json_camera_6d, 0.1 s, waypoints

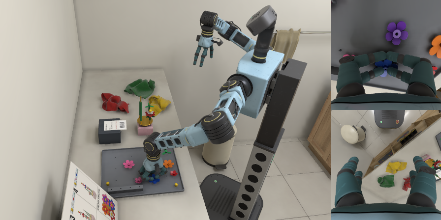R 206 -276 1519, -5 80 59, -53 48 -70, 112, tips 19 -66 131, 19 66 131, -19 66 131, -19 -66 131. L -59 311 1288, -5 81 59, 90 -22 39, 0, tips 19 7 108, 19 -7 108, -19 -11 108, -19 10 108. Base. Camera 1855, 6 -80 -59
{"right": {"position": [0.206, -0.276, 1.519], "rotation": [0.848, 0.350, -0.397, -0.527, 0.482, -0.701], "gripper": 0.112, "thumb": [0.019, -0.066, 0.131], "index": [0.019, 0.066, 0.131], "middle": [-0.019, 0.066, 0.131], "ring": [-0.019, -0.066, 0.131]}, "left": {"position": [-0.059, 0.311, 1.288], "rotation": [-0.442, -0.547, 0.711, 0.896, -0.222, 0.386], "gripper": 0.000, "thumb": [0.019, 0.007, 0.108], "index": [0.019, -0.007, 0.108], "middle": [-0.019, -0.011, 0.108], "ring": [-0.019, 0.010, 0.108]}, "base": [0.000, 0.000, 0.000]}

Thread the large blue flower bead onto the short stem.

{"right": {"position": [0.206, -0.276, 1.520], "rotation": [0.848, 0.350, -0.397, -0.527, 0.481, -0.701], "gripper": 0.112, "thumb": [0.019, -0.066, 0.131], "index": [0.019, 0.066, 0.131], "middle": [-0.019, 0.066, 0.131], "ring": [-0.019, -0.066, 0.131]}, "left": {"position": [-0.059, 0.312, 1.289], "rotation": [-0.441, -0.549, 0.710, 0.896, -0.221, 0.385], "gripper": 0.000, "thumb": [0.019, 0.007, 0.107], "index": [0.019, -0.006, 0.107], "middle": [-0.019, -0.008, 0.107], "ring": [-0.019, 0.007, 0.107]}, "base": [0.000, 0.000, -0.001]}
